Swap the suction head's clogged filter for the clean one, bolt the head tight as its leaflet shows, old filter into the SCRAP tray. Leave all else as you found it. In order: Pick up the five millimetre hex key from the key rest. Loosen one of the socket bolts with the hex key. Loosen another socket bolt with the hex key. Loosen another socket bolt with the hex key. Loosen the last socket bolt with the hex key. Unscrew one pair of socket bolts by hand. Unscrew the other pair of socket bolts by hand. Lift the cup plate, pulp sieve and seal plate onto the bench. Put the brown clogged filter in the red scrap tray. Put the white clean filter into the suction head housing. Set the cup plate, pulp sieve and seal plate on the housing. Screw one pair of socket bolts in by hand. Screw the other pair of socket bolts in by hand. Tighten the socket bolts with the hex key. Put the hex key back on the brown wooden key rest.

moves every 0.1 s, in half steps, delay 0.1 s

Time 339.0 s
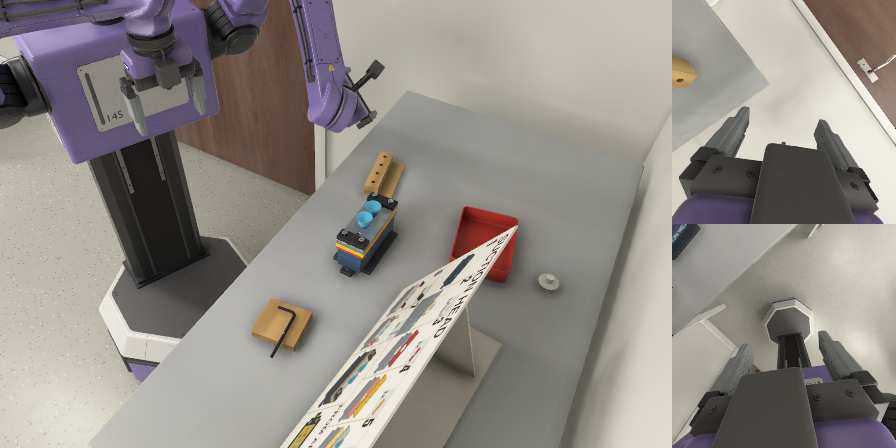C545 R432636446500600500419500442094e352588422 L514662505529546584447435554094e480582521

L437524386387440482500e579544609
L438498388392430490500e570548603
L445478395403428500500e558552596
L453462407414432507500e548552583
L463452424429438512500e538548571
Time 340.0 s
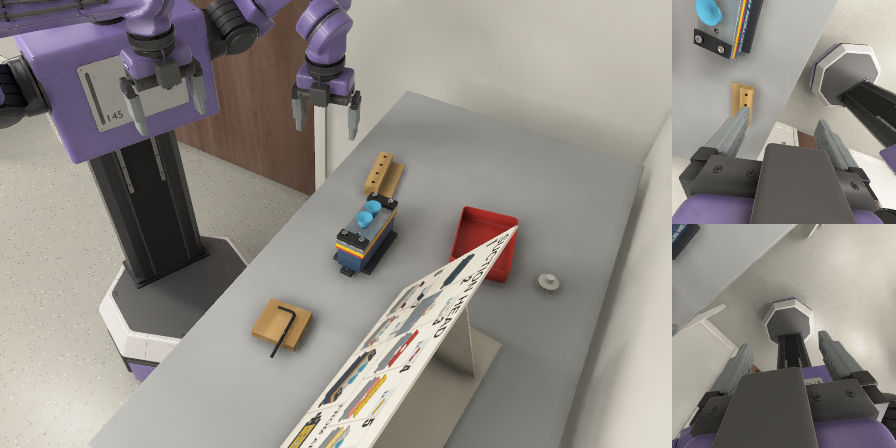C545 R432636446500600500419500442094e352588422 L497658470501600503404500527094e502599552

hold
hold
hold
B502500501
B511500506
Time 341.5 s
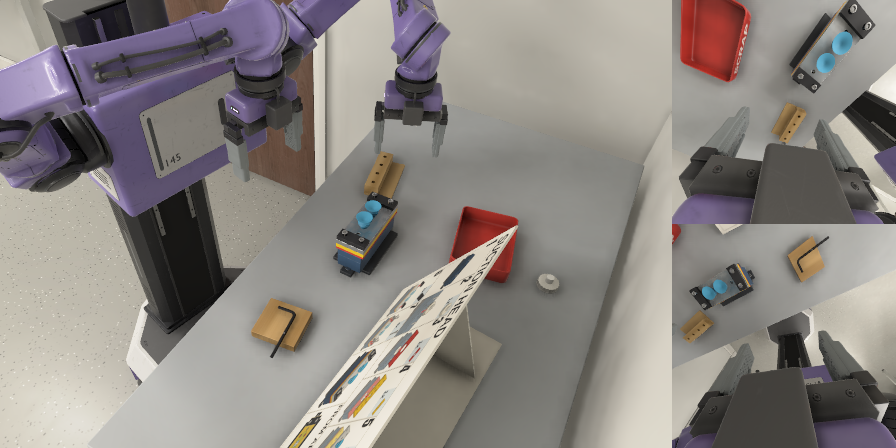C545 R478636419500600500431500428094e400588383 L536658454500600500400500507094e525600538

B533501517
L494496502 B518500509
hold
L494496502
hold
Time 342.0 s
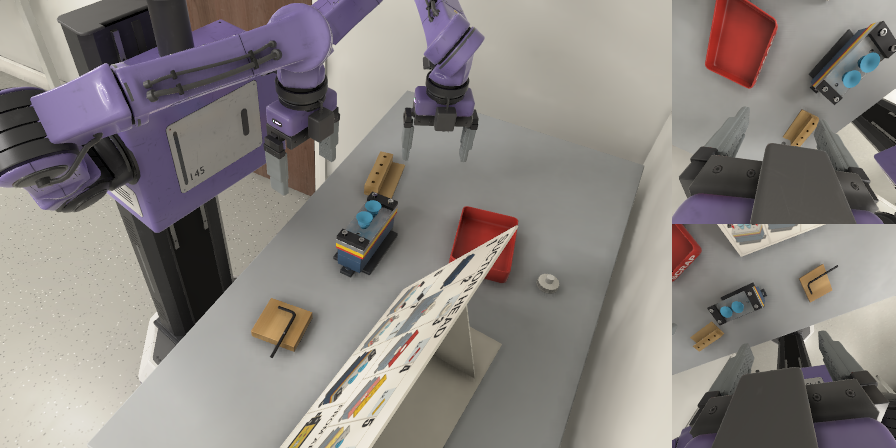C545 R489636414500600500434500425094e416588372 L546658451500600500400500503094e532600534

hold
hold
hold
hold
hold
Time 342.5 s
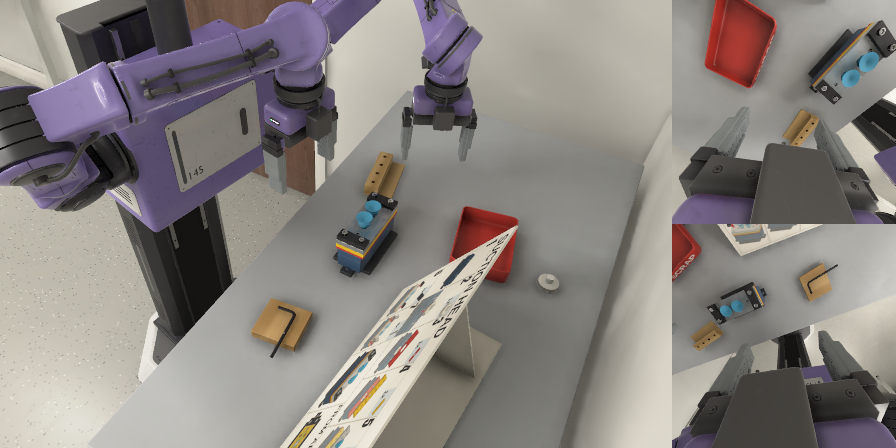C545 R489636414500600500434500425094e416588373 L546658451500600500400500503094e532600534

R491500486504516499460 L489504487500502500460
R482500468509534497460 L477510470500504500460
R464498439520568497460 L452518443500508500460
R447496415527594497476 L432524420500510500468
R434496398534612501500 L417528404500512500500e500472404
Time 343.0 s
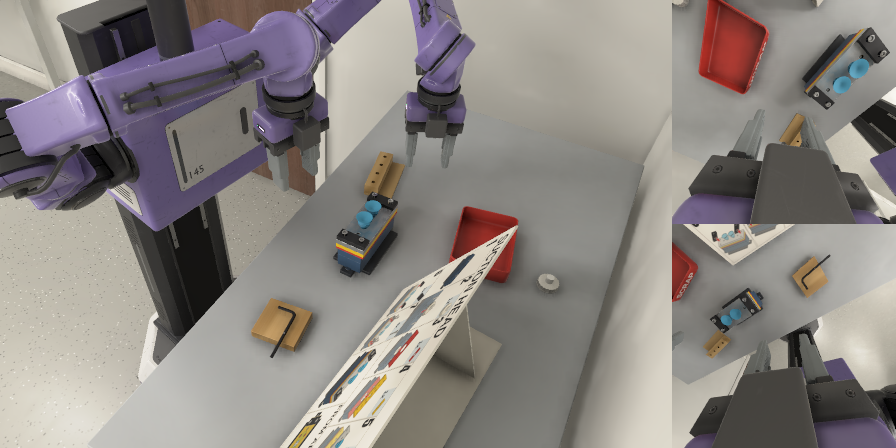C545 R486636410502600504422504437043e411590369 L543659448500600500400500505053e532598530

R432496390538620506500 L413530397500512500500e499476394
R432496390543622513500 L411532398500512500500e495482389
R432496392543622519500 L413532397498514501500
R432494392545618525500 L411532398498514501500
R432494390547616530500 L410530396498514501500
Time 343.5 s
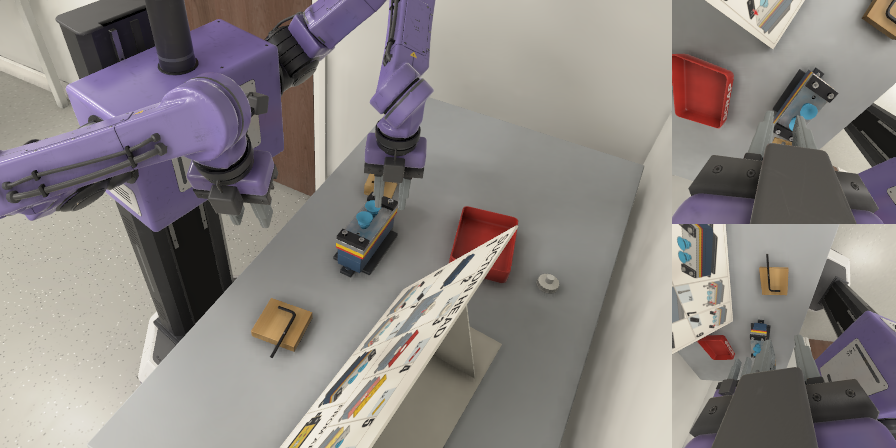C545 R471635386512595529404504527030e387603357 L523666425501600501401501515030e531592508

R431492389551614535500 L410532396498512501500e473504382
R431492389553612541500 L412532395498512501500e470514383
R431492389555608547500 L412532395498514501500e464522385
R434492390556606550500 L412532395498514501500e456526388
R434492390558600556500 L410532396498514501500e449532391
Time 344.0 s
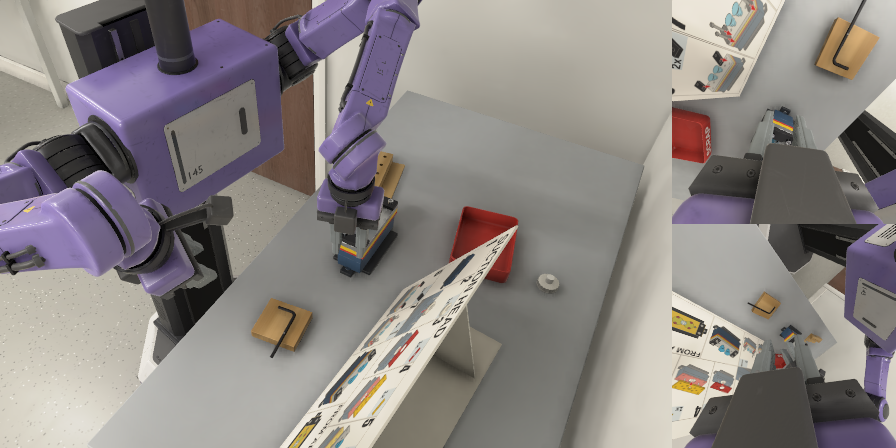C545 R457633363520584550457461582030e370616355 L505672404501600501403500524030e525593484

R435492394556594557500 L412532395498514501500e444538395
R446492413548574551500 L412532395496514501500e436544397
R460494436535554539500 L415530396496514501500e432550403
R479494465521530522500 L417530402496512501500e428556409
L422526411498510501500e429560419
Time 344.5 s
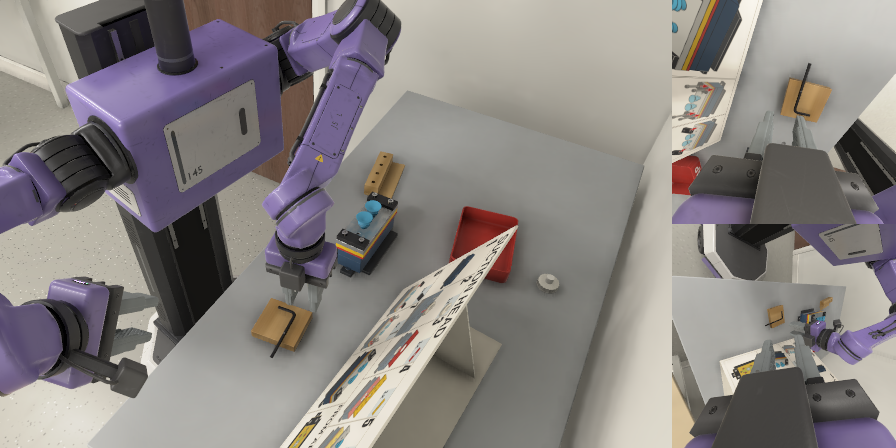C545 R445632344527571565522430568030e366621355 L487679382500600501406500534030e513601461

L443522433498508501500
L464516458
L484510480
L495508493
L501504497
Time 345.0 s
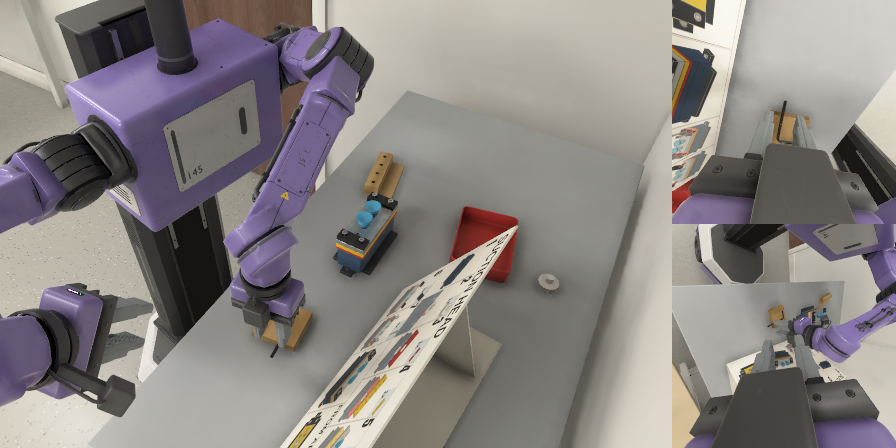C545 R444632343527571566526429566030e367620355 L477683371500600501407500538030e502610449

R500500500
hold
hold
L500500500
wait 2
L500510500
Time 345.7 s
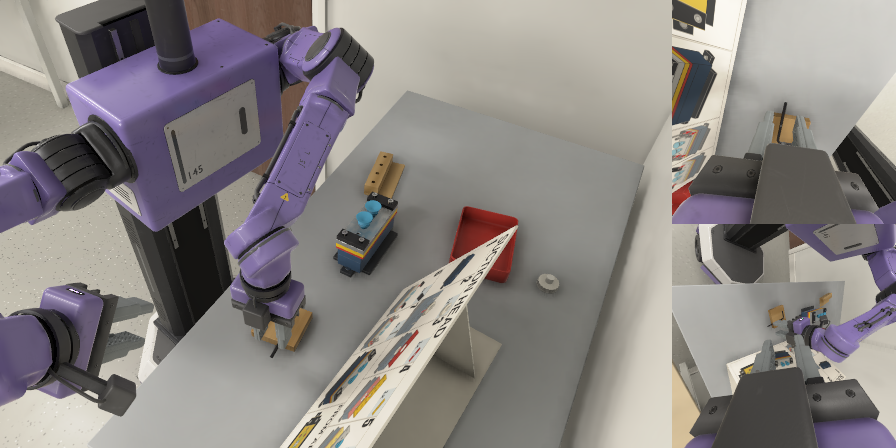C545 R444632343527571565526429566030e367620355 L477684371500600500407500538030e502611449

L500524500
L498542501499502498500
L497554499
L496554499e502528489
L498546501e507528491
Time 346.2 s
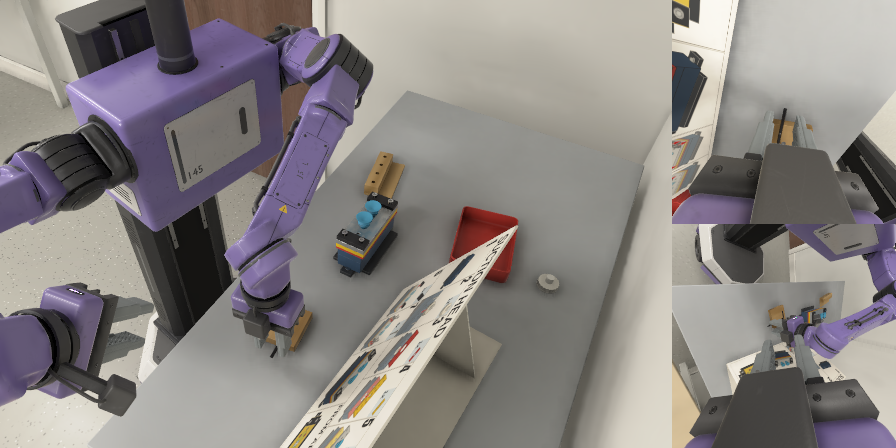C545 R444632343527571565526429566030e367620355 L477691371500600500408500538030e502613448

L500532500e513528493
L503520501e511520496
L502512499
L500504500
hold
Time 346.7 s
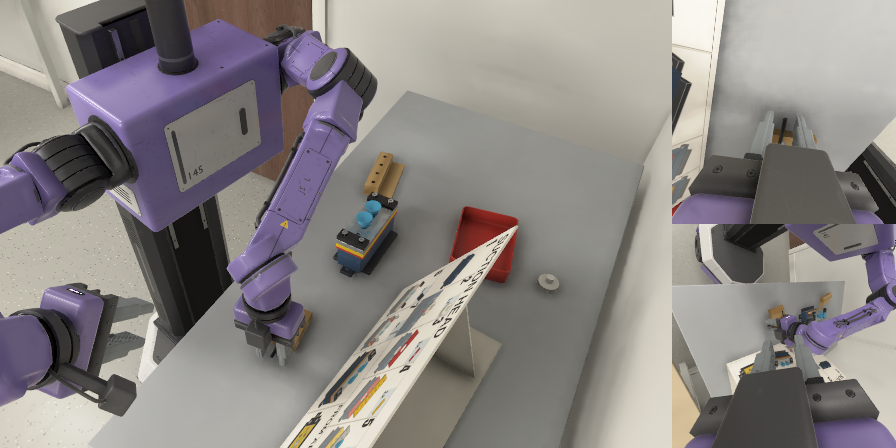C545 R444632343527571565526429566030e367620355 L477696370501600500408501538030e503618447

hold
L500500500500500500470
hold
hold
hold
hold
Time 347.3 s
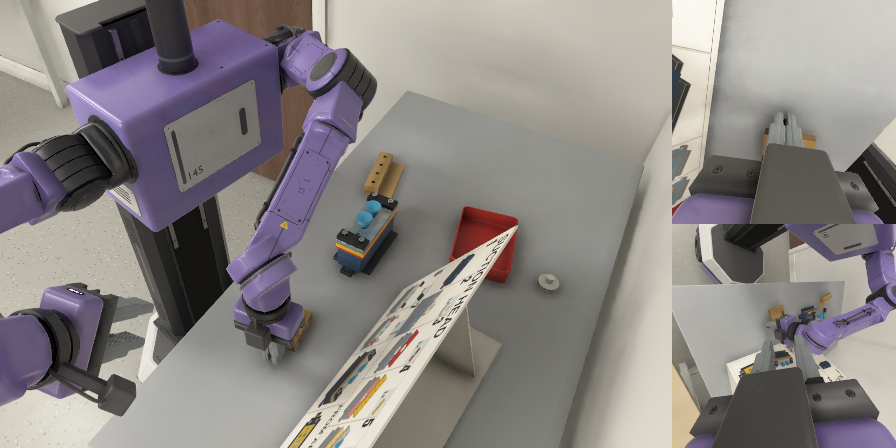C545 R444632343527571565526429566030e367620355 L477696370501600500408501539005e503618447

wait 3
L501486502
L501470502
L502442506498504501500
L505424513494512502500
L515416537485532505500e560444557
